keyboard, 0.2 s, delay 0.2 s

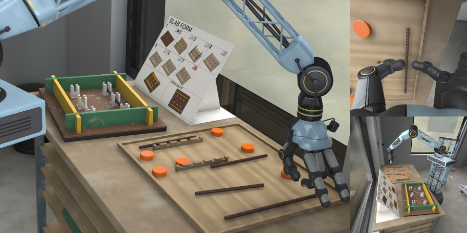R 361 689 1262, 2 100 -4, 47 -4 -88, 14, tips 0 -20 158, 30 124 157, 0 17 160, -30 125 157. Camera 1556, 2 39 92, 100 -6 0

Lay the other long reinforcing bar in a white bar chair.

> a16 f17 s7 q1 z5
